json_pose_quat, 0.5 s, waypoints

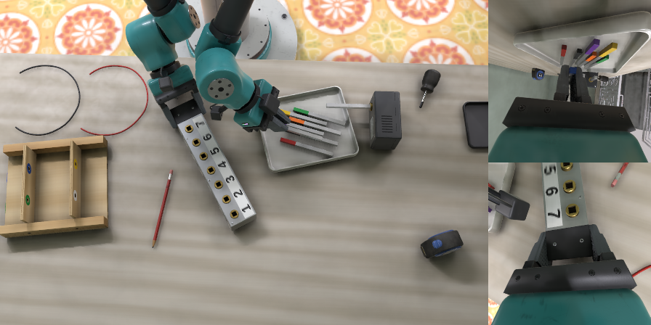R 671 -74 24, 73 34 -59, 42 -91 0, 60. L 720 128 60, 24 63 -74, -93 36 0, 7. Camera 1185 68 1140, -33 -2 -94, 5 100 -3
{"right": {"position": [0.671, -0.074, 0.024], "rotation": [0.097, -0.872, -0.192, -0.440], "gripper": 0.060}, "left": {"position": [0.720, 0.128, 0.060], "rotation": [0.297, -0.529, 0.768, 0.206], "gripper": 0.007}}

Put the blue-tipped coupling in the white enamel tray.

{"right": {"gripper": 0.050}, "left": {"position": [0.720, 0.128, 0.030], "gripper": 0.000}}
